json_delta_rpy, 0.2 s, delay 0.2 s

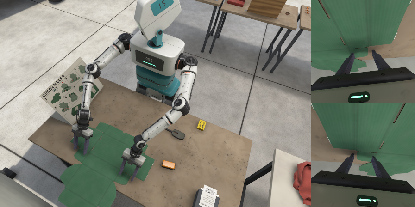R 746 -173 27, 56 7 -83, -3 100 7, 70. L 738 181 28, 56 -4 -82, -2 100 -7, 70. Base. Camera 981 451 1220, -55 -25 -80, -47 88 4

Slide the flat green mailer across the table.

{"left": {"position": {"x": -0.2, "y": 0.0, "z": -1.0}}}
